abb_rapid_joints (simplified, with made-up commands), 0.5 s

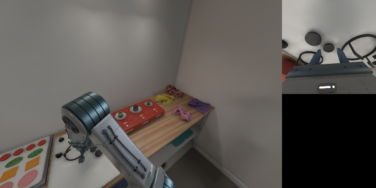R joints -35 32 -4 118 -37 20 80, 509 212 36, 33 -9 -94, 26 97 0, 54. Torso joints 536. Base. Camera 2 105 711, 74 -44 -51, -51 -86 0
MoveAbsJ [-35.2,31.8,-4.3,118.1,-36.8,20.2,80.3], v10, fine, tool0;
g_MoveTo 53.7;
Set_torso [535.8];
Set_base [0.0,0.0,0.0];

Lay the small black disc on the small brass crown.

MoveAbsJ [-36.5,33.7,-5.9,118.1,-37.7,18.2,81.8], v30, fine, tool0;
